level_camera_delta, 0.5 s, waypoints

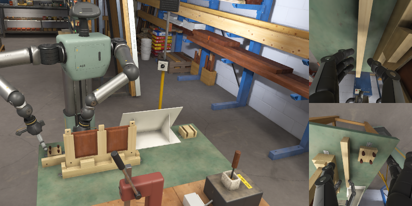R -589 900 1219, 22 96 15, -57 0 82, 126, tips 0 -75 145, 23 103 129, 0 74 146, -23 103 129. L -395 935 1243, -28 95 -13, 41 0 -91, 32, tips 0 26 145, 23 -24 147, 0 -24 147, -23 -24 147. Base. Camera 1033, 3 44 90, 100 -7 0

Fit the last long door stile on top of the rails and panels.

R500500500t500500500i500500500m500500500r500500500 L501543500500500501501t500500500i500500500m500500500r500500500 B500500500
